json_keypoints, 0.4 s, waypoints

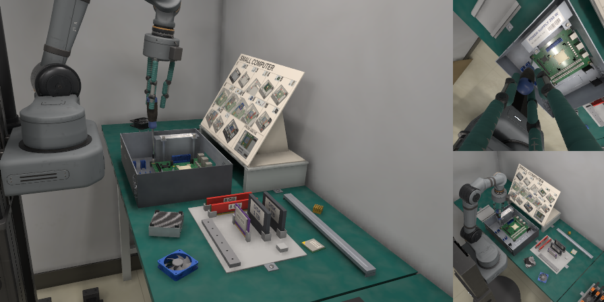R 333 226 215, -13 5 -99, 99 2 -12, 36. Base. Camera 102 -894 491, 37 86 -35, 93 -37 5
{"arm": {"points": [347.7, 220.6, 334.1, 304.7, 225.7, 218.7, 360.5, 226.7, 211.7]}, "base": [0.0, 0.0, 0.000]}

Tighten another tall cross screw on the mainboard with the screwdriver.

{"arm": {"points": [343.9, 238.6, 333.6, 325.3, 222.6, 215.7, 337.0, 238.9, 213.4]}, "base": [0.0, -0.2, 0.000]}
